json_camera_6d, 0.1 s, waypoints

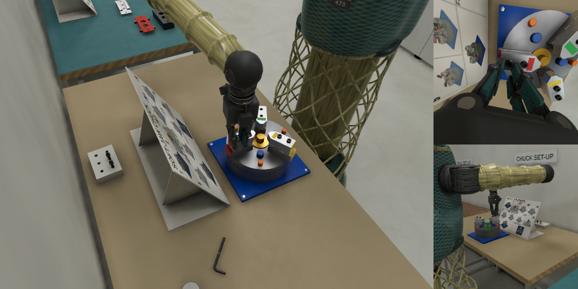R 60 -18 889, 0 65 76, 97 -19 17, 17. Base. Camera 832, 1 -65 -76
{"arm": {"position": [0.060, -0.018, 0.889], "rotation": [-0.256, -0.734, 0.629, 0.967, -0.193, 0.168], "gripper": 0.017}, "base": [0.000, 0.000, 0.000]}

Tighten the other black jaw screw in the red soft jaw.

{"arm": {"position": [0.057, -0.017, 0.888], "rotation": [-0.106, -0.755, 0.648, 0.994, -0.079, 0.070], "gripper": 0.000}, "base": [0.000, 0.000, 0.000]}
